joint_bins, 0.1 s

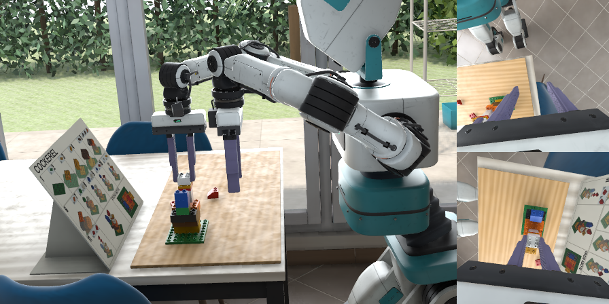R joints 113 9 -104 65 -65 91 -32, 528 -40 151, 0 0 -100, 100 -7 0, 31. L joints 133 44 -107 104 -57 96 54, 399 201 220, 0 0 -100, 7 100 0, 76. Torso joints 227. Base. Camera 387 1606 733, 1 -95 -30, -100 1 -7

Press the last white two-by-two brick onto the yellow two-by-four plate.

127 128 128 129 128 127 128 42 128 128 128 128 128 128 128 151 128 128 128 128
